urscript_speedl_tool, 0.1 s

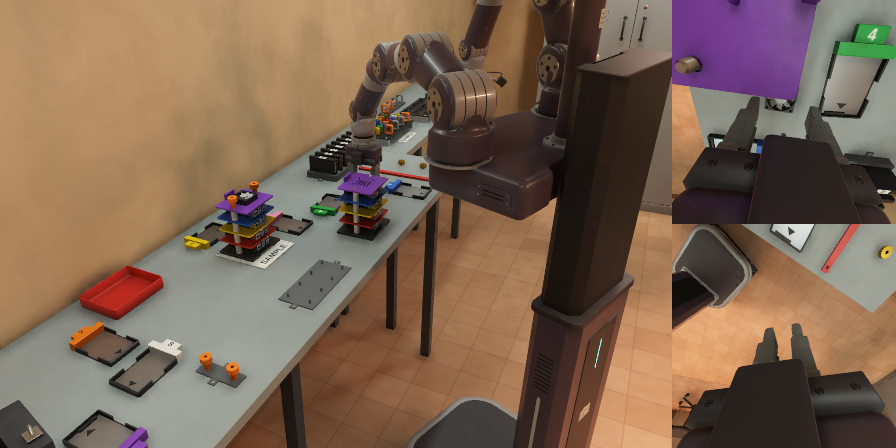R 363 537 1579, 0 100 0, -20 0 98, 21. L 58 677 1508, 0 100 -1, -87 0 50, 60. Base. Camera 1604, -2 47 88, 100 4 0

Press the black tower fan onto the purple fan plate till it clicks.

speedl(in_tool([0.000, 0.000, 0.000, 0.00, 0.00, 0.00]), a=5) # right
rq_move(199) # right
speedl(in_tool([-0.021, -0.001, 0.085, 0.00, 0.00, 0.00]), a=5) # left
rq_move(93) # left
set_base([0.000, 0.000, 0.00])
